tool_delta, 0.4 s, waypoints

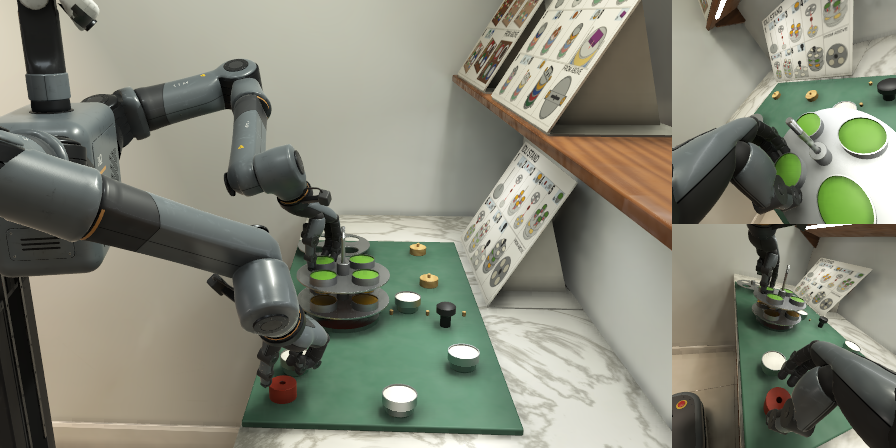R -81 501 849, -26 94 23, 65 0 76, 44, tips 17 16 124, 26 77 125, 6 76 125, -13 40 67. L -29 442 1161, -1 100 -2, -51 -2 -86, 45, tips 17 -15 124, 26 -77 125, 6 -76 125, -13 -42 57. Base. Camera 561, 0 31 95, 100 0 0

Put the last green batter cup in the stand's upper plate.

R491499524500499500477t500506500i500492500m500492500r500501500 L500500497500500500507t500503500i500496500m500497500r500501500 B500500500
